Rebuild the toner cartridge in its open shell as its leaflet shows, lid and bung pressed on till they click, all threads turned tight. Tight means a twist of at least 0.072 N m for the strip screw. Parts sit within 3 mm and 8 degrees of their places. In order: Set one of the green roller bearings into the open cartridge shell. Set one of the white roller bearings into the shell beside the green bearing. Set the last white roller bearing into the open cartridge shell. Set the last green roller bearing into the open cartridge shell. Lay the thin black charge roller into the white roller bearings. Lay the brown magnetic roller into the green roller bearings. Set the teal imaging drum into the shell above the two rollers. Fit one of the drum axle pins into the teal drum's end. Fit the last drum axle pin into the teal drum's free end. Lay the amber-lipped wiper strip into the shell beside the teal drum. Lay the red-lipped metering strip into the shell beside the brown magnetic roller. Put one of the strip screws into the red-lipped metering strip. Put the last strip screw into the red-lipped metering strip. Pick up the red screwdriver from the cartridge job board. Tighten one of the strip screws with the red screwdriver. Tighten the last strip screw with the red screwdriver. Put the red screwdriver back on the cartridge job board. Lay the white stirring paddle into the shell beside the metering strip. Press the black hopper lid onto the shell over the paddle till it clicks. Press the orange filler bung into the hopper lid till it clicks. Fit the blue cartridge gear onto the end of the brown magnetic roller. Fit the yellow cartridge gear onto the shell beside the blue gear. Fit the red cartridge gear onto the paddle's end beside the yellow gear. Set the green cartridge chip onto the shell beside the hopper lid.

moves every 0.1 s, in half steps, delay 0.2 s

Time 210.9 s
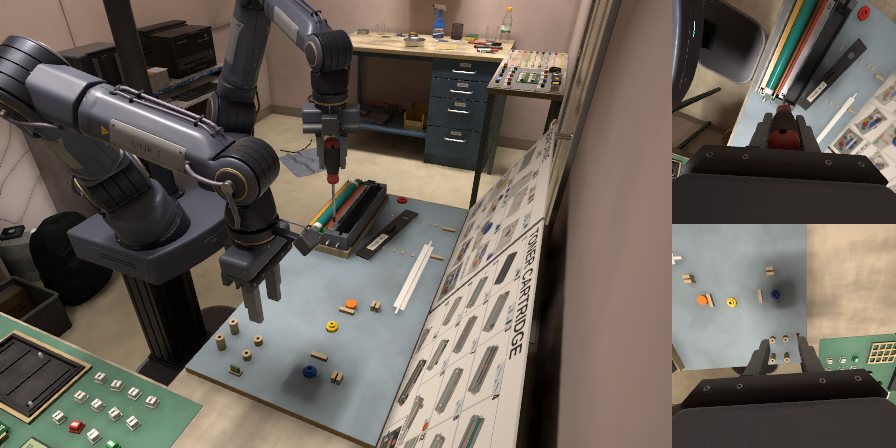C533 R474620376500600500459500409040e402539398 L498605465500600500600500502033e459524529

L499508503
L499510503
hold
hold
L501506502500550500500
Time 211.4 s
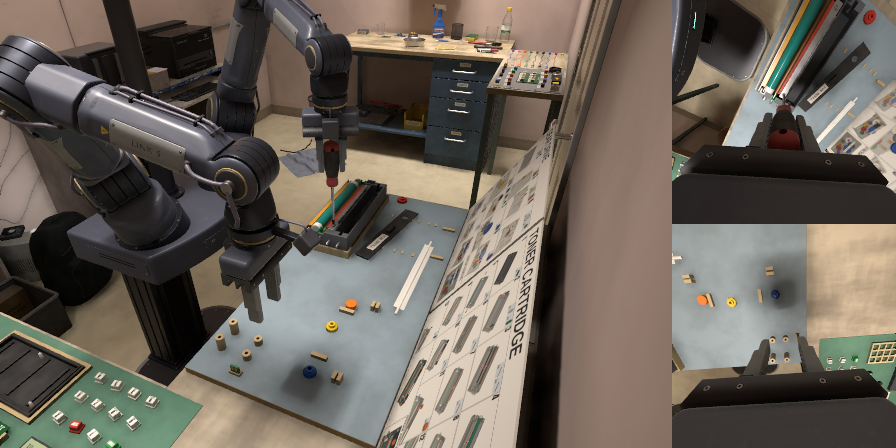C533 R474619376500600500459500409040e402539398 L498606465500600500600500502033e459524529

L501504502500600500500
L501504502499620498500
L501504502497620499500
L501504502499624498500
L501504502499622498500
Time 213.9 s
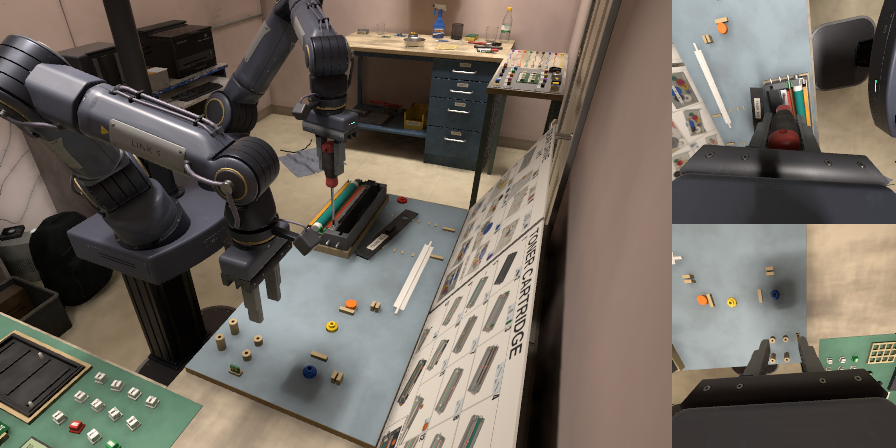C533 R474619376500600500459500409040e402538398 L498606464500600500439500579033e481535540

L500504504497616499500
L500502504498616501500
L499502503499610498500
L499502503499568498500
hold
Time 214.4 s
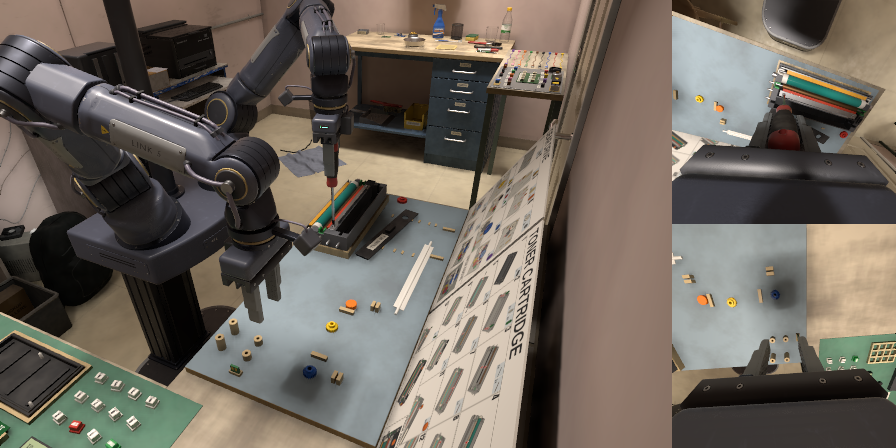C533 R474619376500600500459500409040e402538398 L498606465500600500537500593033e487540542

hold
hold
L499496503500452500500
L501490502500402500500e482486495
L498490501500382500500
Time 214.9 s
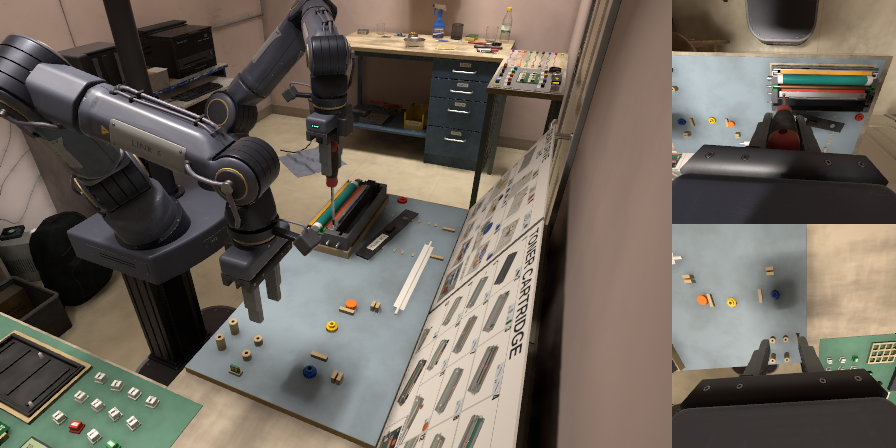C533 R474619376500600500459500409040e402538398 L498606465500600500535500594033e486539542

L496494502500380500500
L498496501500380500500
L499498503500380500500
L501498502498382501500
L499498503498380501500
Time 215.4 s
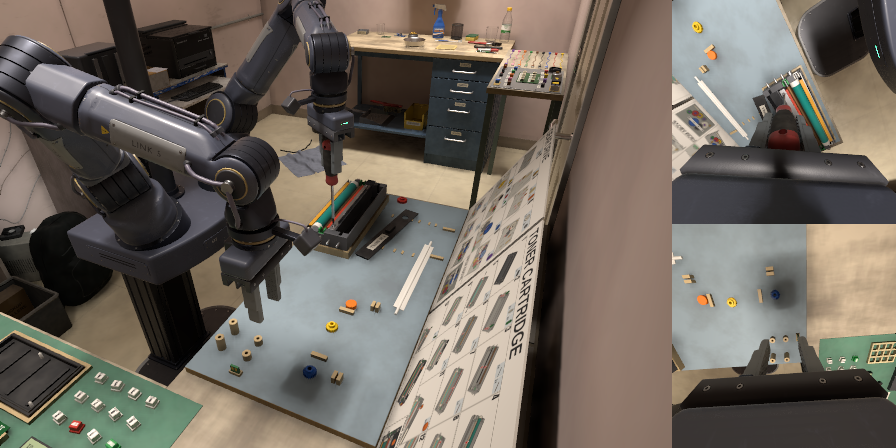C533 R474619376500600500459500409040e402539398 L498605465500600500431500573033e479534540

L499498503500378500500
L498498501501382502500
L500498500500378500500e486492489
L501498502500378500500
L499500503498378501500
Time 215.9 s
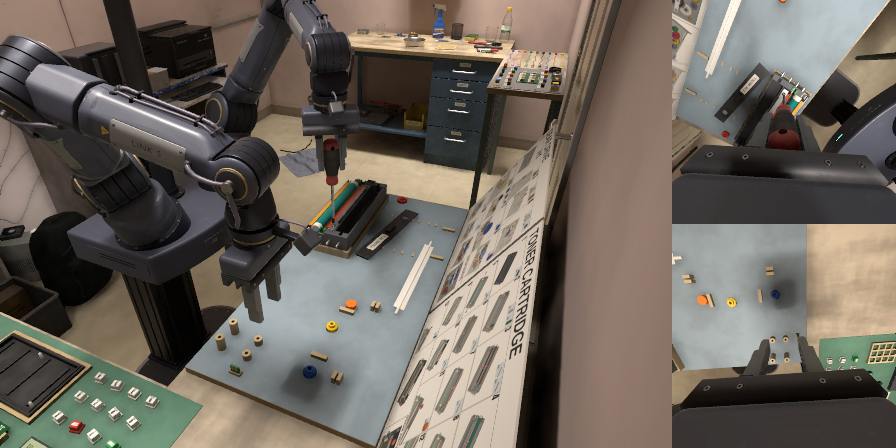C533 R474619376500600500459500409040e402539398 L498605464500600500404500471033e474530538

L499498503498378501500
L499498503500380500500
L499498503500378500500
L499498503498378501500
L500498504498380501500
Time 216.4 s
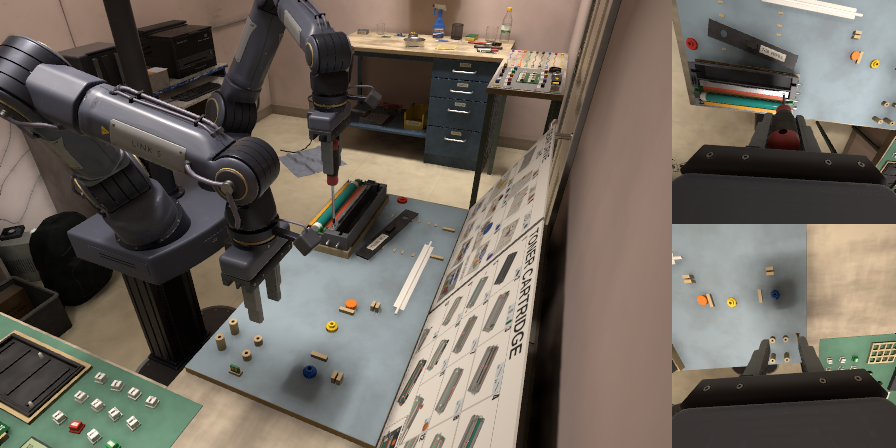C533 R474619376500600500459500409040e402539398 L498605464500600500486500401033e468527535

L500498504501378502500
L499500503500380500500
L498502501500380500500
L497502503498386501500
L497504503498428501500
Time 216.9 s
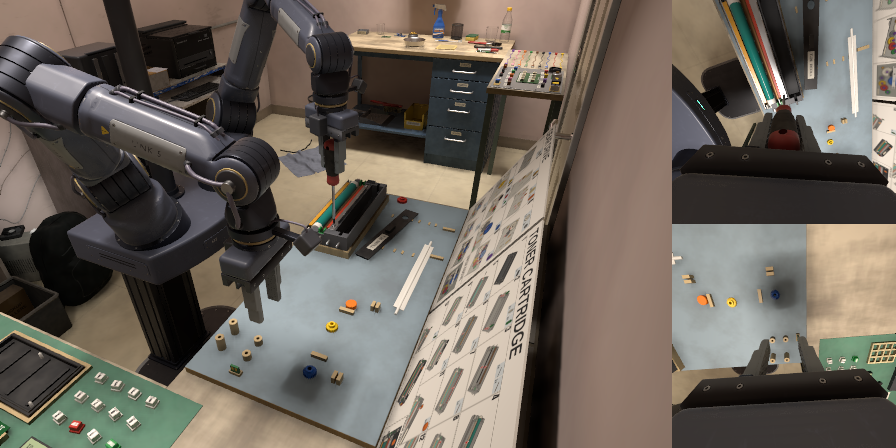C533 R474619376500600500459500409040e402539398 L498605465500600500583500444033e462525531

L499506503500484500500
L501504502500546500500
L501502502499596498500e525508513
L499502503499616498500
L499502503499622498500
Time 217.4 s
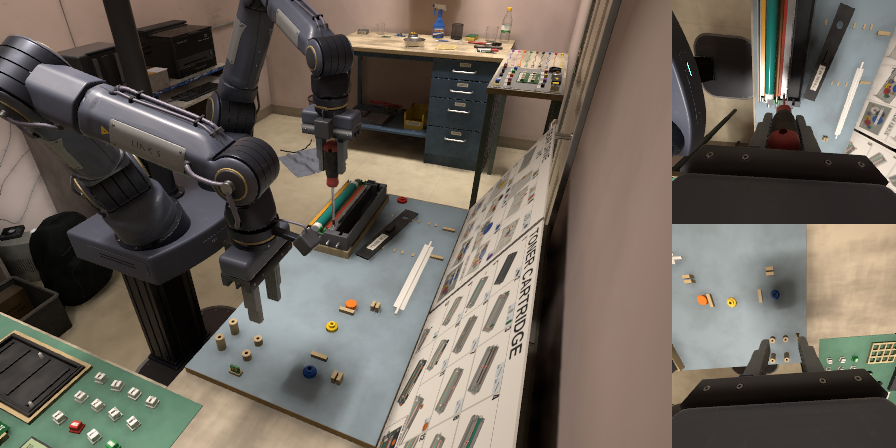C533 R474619376500600500459500409040e402539398 L498606465500600500574500433033e463525531

L499502503499622498500
L498502501499622498500
L500502500500622500500
L500502500500624500500
L499502503499624498500
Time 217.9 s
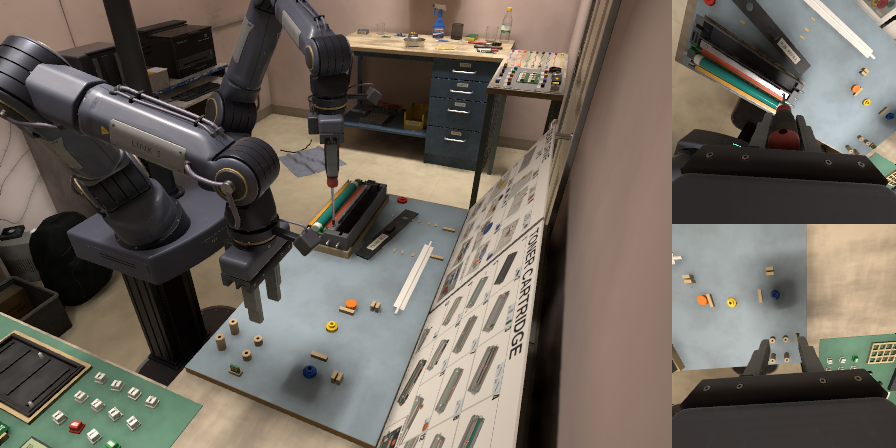C533 R474619376500600500459500409040e402539398 L498606464500600500471500404033e468527535

L497502503499622498500
L499502503499622498500
L499502503500622500500e530518513
L499502503500620500500
L499502503499624498500
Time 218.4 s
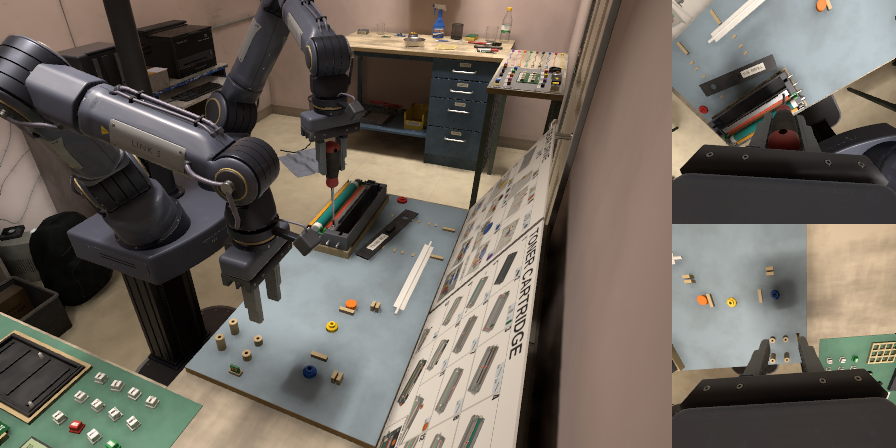C533 R474619376500600500459500409040e402539398 L498606464500600500404500472033e474530538

L499502503499622498500
L499502503499622498500
L499502503499624498500
L499502503499624498500
L499502503499622498500
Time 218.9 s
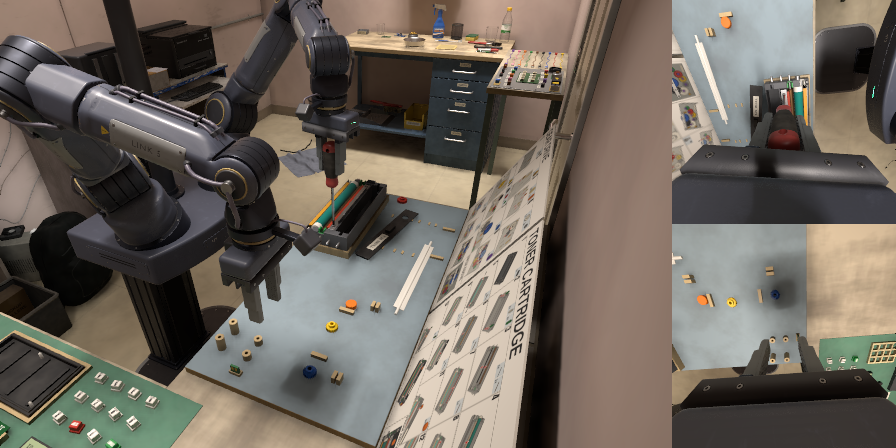C533 R474619376500600500459500409040e402539398 L498606465500600500434500575033e480534540

L499502503499622498500e531526510
L500502504499624498500
L502502504500614500500
L501502502500574500500
hold
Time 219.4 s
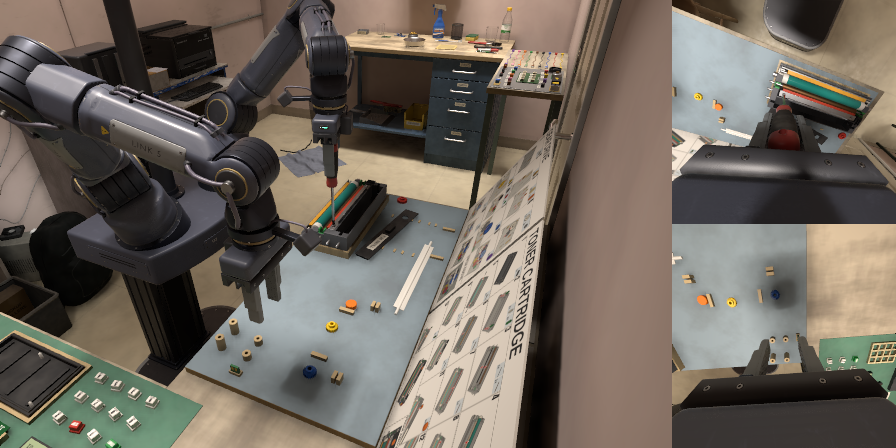C533 R474619376500600500459500409040e402539398 L498606465500600500537500593033e487540542

L499502503499506498500
hold
L499500503500494500500
L499496503498452501500
L499490503500406500500
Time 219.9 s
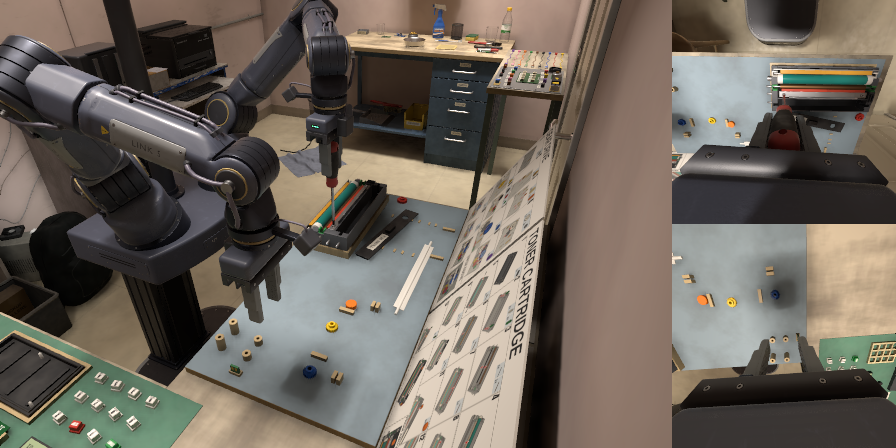C533 R474619376500600500459500409040e402539398 L498606465500600500546500589033e488541542

L498490501500382500500
L498494501500378500500
L499496503500380500500e482484493
L499498503500380500500
L498498501500378500500
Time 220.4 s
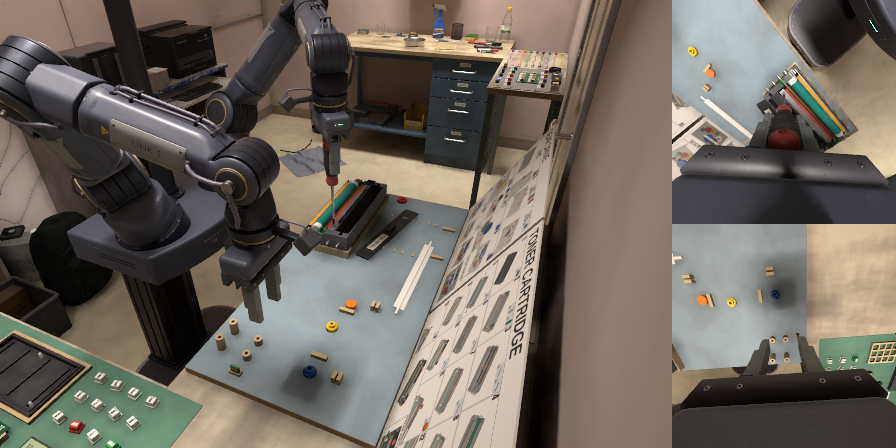C533 R474619376500600500459500409040e402538398 L498605465500600500450500587033e481535541

L498498501500378500500
L498498501498378501500
L501498502498378501500
L499498503501378502500
L499498503501378502500
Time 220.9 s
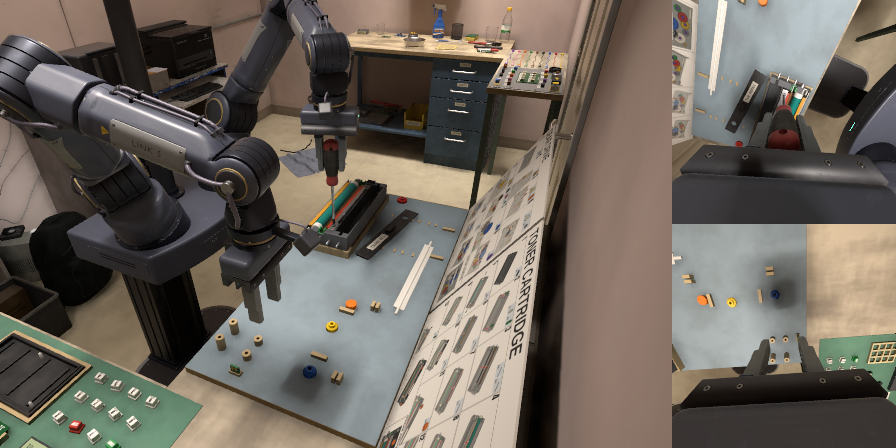C533 R474619376500600500459500409040e402538398 L498605465500600499400500493033e475531538

L499498503500378500500
L499498503500380500500
L499498503500378500500
L501498502498380501500e485494491
L499498503498380501500
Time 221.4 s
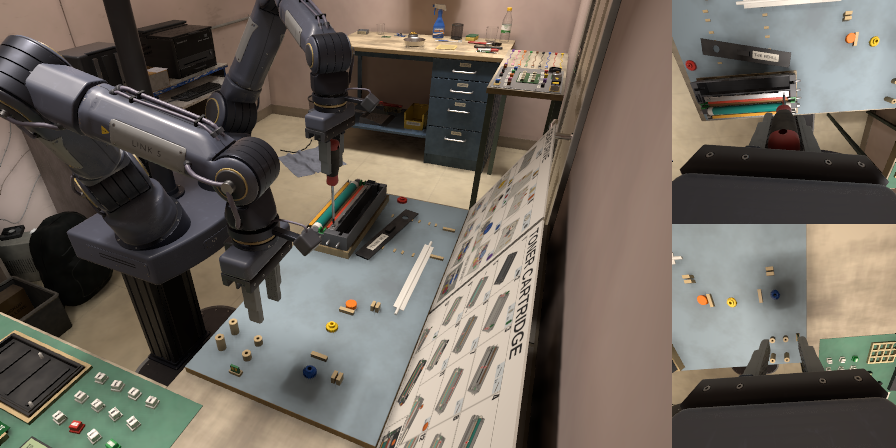C533 R474619376500600500459500409040e402538398 L498605465500600500464500407033e469527535

L499498503500382500500
L499498503500380500500
L499500503500380500500
L497502503500382500500
L497504503500388500500
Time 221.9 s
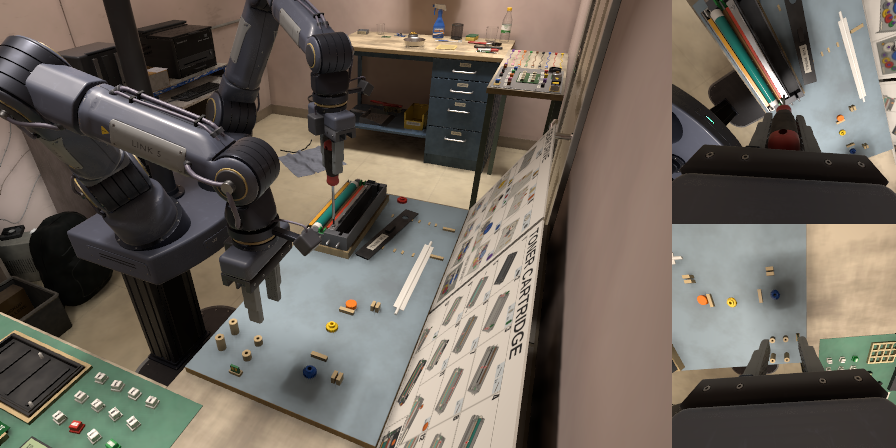C533 R474619376500600500459500409040e402539398 L498605465500600499569500427033e463525532

L499504503500428500500
L499504503500482500500
L499504503499546498500
L499502503499594498500
L501502502500616500500e529510516
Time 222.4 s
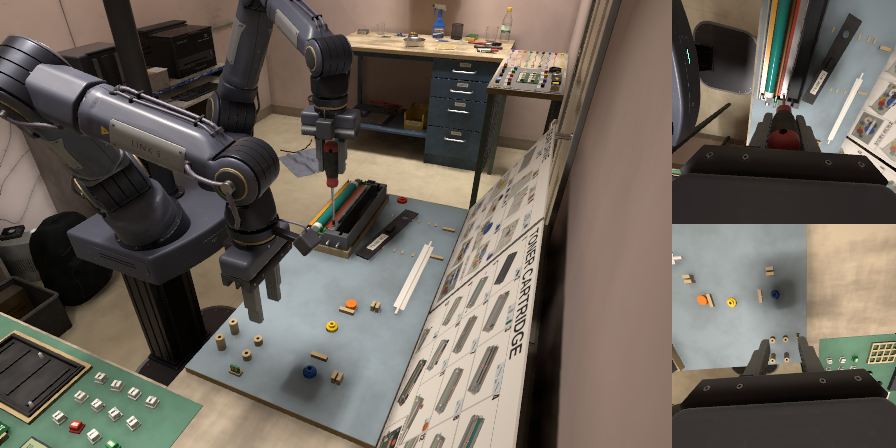C533 R474619376500600500459500409040e402539398 L498606465500600500591500458033e461525531

L501502502500622500500
L501502502500622500500
L499502503499622498500
L499502503499624498500
L499502503499624498500
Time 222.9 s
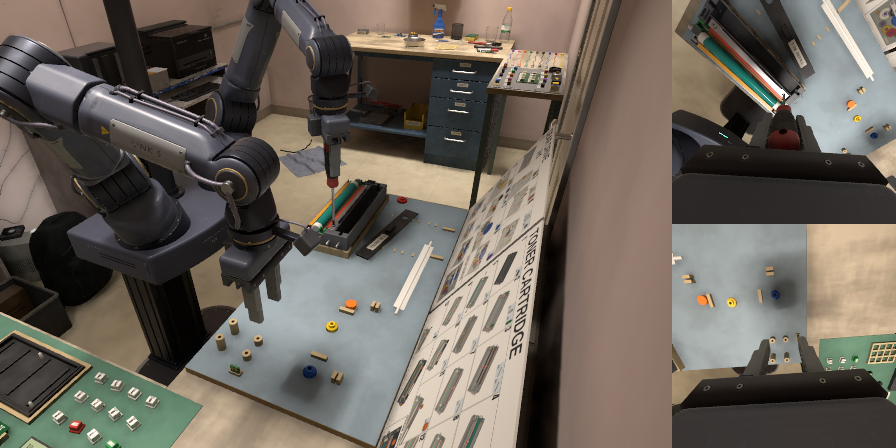C533 R474620376500600500459500409040e402539398 L498606465500600500505500400033e468527534

L499502503500622500500
L498502501499624498500
L498502501499622498500
L499502503499624498500
L499502503499624498500e530518513
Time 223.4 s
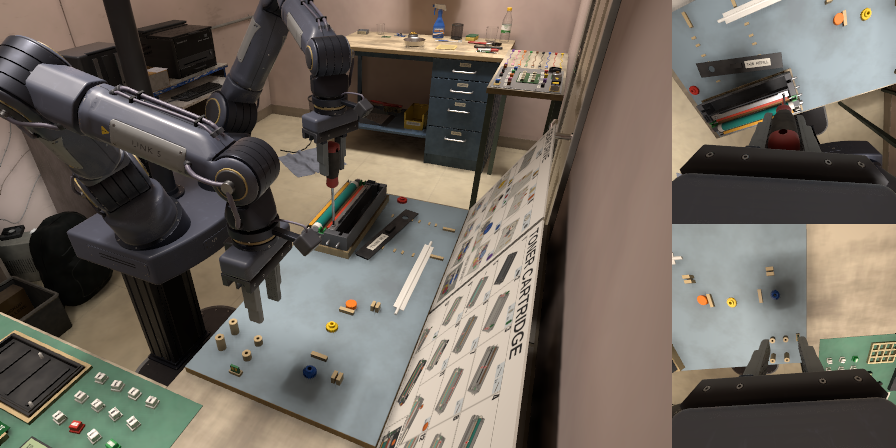C533 R474619376500600500459500409040e402539398 L498606464500600500407500462033e473530537

L499502503499622498500
L499502503499620498500
L499502503499624498500
L499502503499624498500
L499502503499624498500
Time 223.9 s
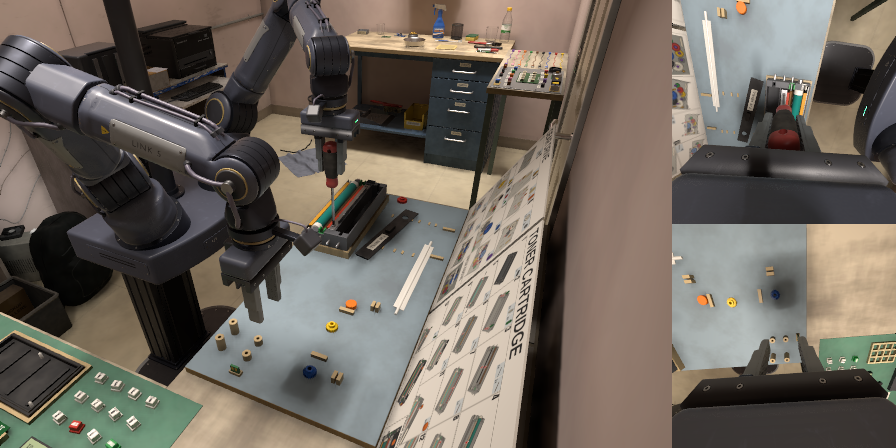C533 R474619376500600500459500409040e402538398 L498606465500600500418500558033e479534540

L499502503499624498500
L499502503499622498500e532526508
L501502502499624498500
L502502504500616500500
L502502504500572500500
